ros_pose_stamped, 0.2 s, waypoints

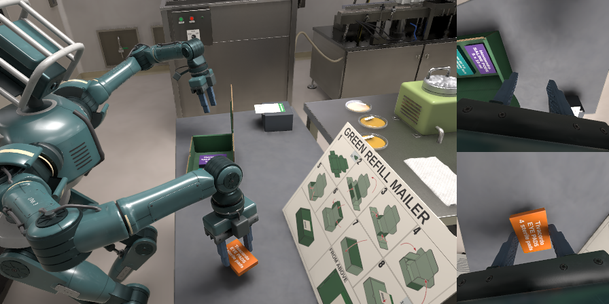R 541 -361 54, 8 -12 -99, 85 52 1, 53. L 498 237 141, 19 -9 -98, 40 92 -1, 52. Base. Camera 522 -849 648, 2 84 -55, 100 -6 -5
right_pose: {position: {x: 0.5412, y: -0.3609, z: 0.0545}, orientation: {x: 0.488, y: 0.870, z: -0.032, w: 0.066}}
right_gripper: {position: 0.0535}
left_pose: {position: {x: 0.4976, y: 0.2370, z: 0.1415}, orientation: {x: 0.201, y: 0.974, z: -0.025, w: 0.104}}
left_gripper: {position: 0.0519}
base: {forward: 0.0000, left: 0.0000, turn_left: 0.000}

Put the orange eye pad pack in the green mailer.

right_pose: {position: {x: 0.5147, y: -0.2919, z: 0.1146}, orientation: {x: 0.340, y: 0.937, z: -0.025, w: 0.071}}
right_gripper: {position: 0.0498}
left_pose: {position: {x: 0.4977, y: 0.2372, z: 0.1412}, orientation: {x: 0.201, y: 0.974, z: -0.025, w: 0.104}}
base: {forward: 0.0000, left: -0.0003, turn_left: 0.000}
